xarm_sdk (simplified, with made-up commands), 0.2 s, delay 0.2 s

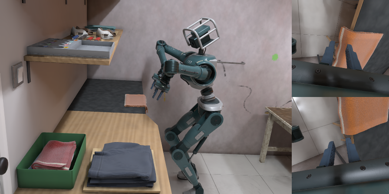R 355 -123 875, 40 1 -91, 91 1 40, 26. L 357 112 875, 41 0 -91, 91 1 41, 27. Base. Camera 565 2080 1516, -6 -95 -31, -100 5 6
right.set_servo_cartesian([355.5, -123.1, 874.8, 156.2, -0.3, 90.9])
right.set_gripper_position(201)
left.set_servo_cartesian([357.2, 112.3, 874.8, 156.0, 0.3, 90.4])
left.set_gripper_position(205)
base.move(0.0, 0.0, 0.0)

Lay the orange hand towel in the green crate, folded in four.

right.set_servo_cartesian([355.7, -122.5, 874.8, 156.2, -0.3, 90.9])
left.set_servo_cartesian([357.4, 112.9, 874.5, 156.1, 0.4, 90.4])
base.move(11.1, 36.2, 0.0)
